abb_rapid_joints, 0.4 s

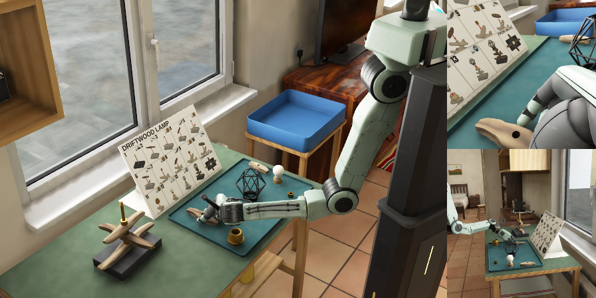R joints -61 6 81 -54 -77 140, 491 360 26, 56 37 -74, 56 -83 1, 21, tips 20 28 148, 20 83 150, 8 53 90, -13 48 80. Torso joints 703. Base. Camera -765 1050 1196, 72 -45 -53, -53 -85 0
MoveAbsJ [-61.2,6.2,80.9,-53.7,-76.8,139.8], vmax, fine, tool0;
g_MoveTo 21.0;
Set_thumb [19.8,27.9,148.1];
Set_index [20.0,83.5,149.7];
Set_middle [8.3,52.5,89.8];
Set_ring [-13.5,48.5,79.6];
Set_torso [702.8];
Set_base [0.0,0.0,0.0];

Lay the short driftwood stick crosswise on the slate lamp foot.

MoveAbsJ [-61.2,6.2,81.0,-53.6,-76.8,139.8], vmax, fine, tool0;
g_MoveTo 14.7;
Set_thumb [18.9,31.5,148.1];
Set_index [20.1,77.4,149.8];
Set_middle [8.2,52.6,90.0];
Set_ring [-13.5,48.5,79.1];
